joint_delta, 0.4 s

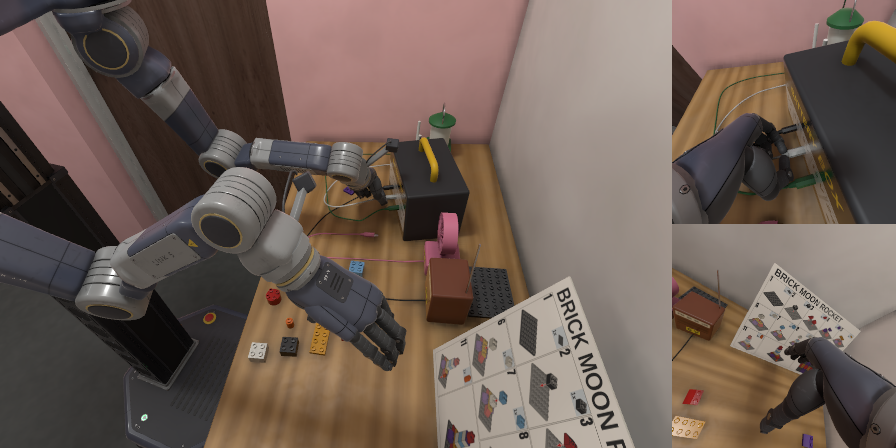R joints -29 45 16 81 -20 -87 8, 599 -57 237, 0 0 -100, 100 0 0, 96, tips 15 -12 123, 21 106 124, 4 106 125, -13 107 122, -28 104 102. L joints 33 25 -33 71 -21 -85 128, 525 407 46, 47 7 -88, 47 -87 19, 0, tips 17 -37 106, 19 -53 108, 7 -45 63, -10 -43 56, -22 -42 51. Torso joints 628. Base. Camera 689 -282 693, -28 64 -72, 94 34 -7

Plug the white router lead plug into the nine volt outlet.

R501501500496500502500500 L499502501498500506500500t502488493i502512492m500500500r500500500l500500500 B500500500
